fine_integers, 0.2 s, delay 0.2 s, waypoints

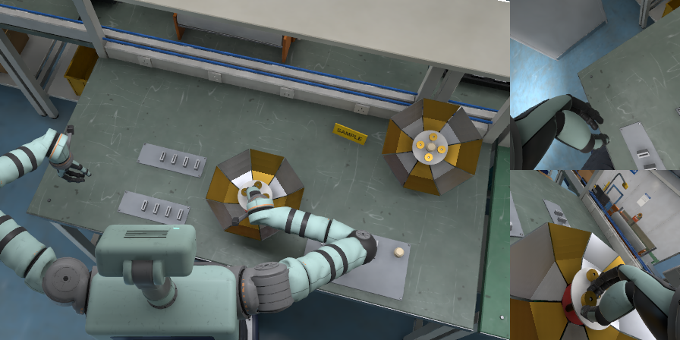R 375 -192 109, -1 0 -100, 99 15 -1, 19, tips 12 23 104, 20 55 105, 6 54 105. L 428 320 217, -1 -59 -80, 15 -80 59, 16, tips 13 -25 105, 20 -54 105, 6 -54 106. Base. Camera -234 -222 1718, 41 1 -91, 0 -100 -1
37451,-19203,10860,-20401,-23720,117,1917,1203,2285,10406,2005,5482,10503,570,5441,10516,42778,32025,21745,24995,1847,-762,1646,1257,-2491,10470,2028,-5385,10537,557,-5407,10571,0,0,0

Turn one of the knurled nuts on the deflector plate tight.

37451,-19203,11060,-27715,-14939,-20,432,1499,2902,10271,1977,5277,10515,522,5119,10366,42863,32096,21631,24928,1798,-702,1597,1172,-2538,10477,2024,-5309,10541,555,-5368,10572,4,4,-1
